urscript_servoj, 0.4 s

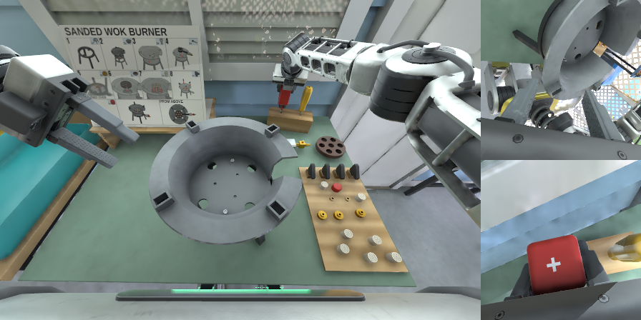R joints 90 9 -106 34 77 -54 47, 732 -181 166, 56 -14 -82, -22 -97 1, 42. L joints 50 76 -29 126 130 -88 62, 289 198 303, -16 -65 -74, 22 -76 61, 58. Torso joints 418. Base. Head 0 52. Camera 116 0 496, 61 0 -79, 0 -100 0
servoj([1.5682, 0.1621, -1.8492, 0.6013, 1.3501, -0.9510, 0.8240]) # right
rq_move(158) # right
servoj([0.8668, 1.3277, -0.4976, 2.1963, 2.2694, -1.5342, 1.0827]) # left
rq_move(120) # left
set_torso([0.418])
set_base([0.000, 0.000, 0.0000])
set_head([0.0004, 0.9082])

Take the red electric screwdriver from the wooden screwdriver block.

servoj([1.6446, 0.1786, -1.8513, 0.6369, 1.3892, -1.0093, 0.8041]) # right
rq_move(182) # right
servoj([0.8593, 1.3331, -0.4982, 2.1996, 2.2679, -1.5279, 1.0761]) # left
set_torso([0.420])
set_base([0.000, 0.000, 0.0003])
set_head([0.0024, 0.9063])
